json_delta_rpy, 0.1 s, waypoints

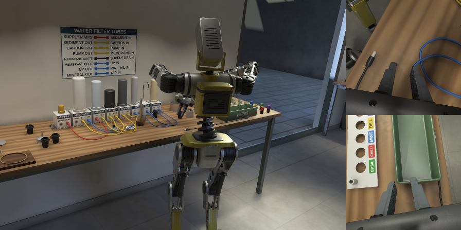R 541 -257 139, 27 -42 -87, -84 -54 0, 27. L 363 73 94, -32 39 -87, 78 63 0, 27. Base. Camera -1551 508 727, 93 -19 -31, -17 -98 7

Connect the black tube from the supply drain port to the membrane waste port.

{"right": {"position": {"x": -0.4, "y": -0.7, "z": 0.1}, "rotation": {"roll": 0.0, "pitch": -0.1, "yaw": 0.0}}, "left": {"position": {"x": -0.8, "y": 0.5, "z": 0.2}, "rotation": {"roll": 0.0, "pitch": -0.1, "yaw": 0.0}}, "base": {"forward": -65.8, "left": 6.7, "turn_left": -11.4}}
